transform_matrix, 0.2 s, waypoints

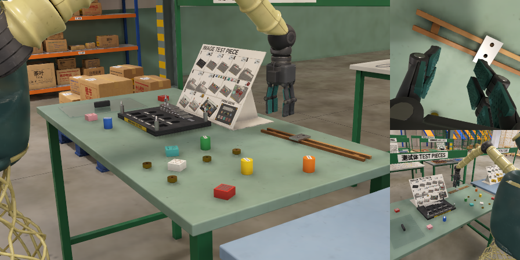R 894 -349 103, 0 1 -100, 7 -100 -1, 53. Base. Camera -268 -1333 466, 61 75 -27, 77 -64 -3
matrix: 0.998 0.067 -0.003 0.894 0.067 -0.998 0.006 -0.349 -0.002 -0.006 -1.000 0.103; gripper: 0.053
base: 0.000 0.000 0.000

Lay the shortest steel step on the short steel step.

matrix: 1.000 -0.029 -0.002 0.915 -0.029 -1.000 -0.002 -0.397 -0.002 0.002 -1.000 0.083
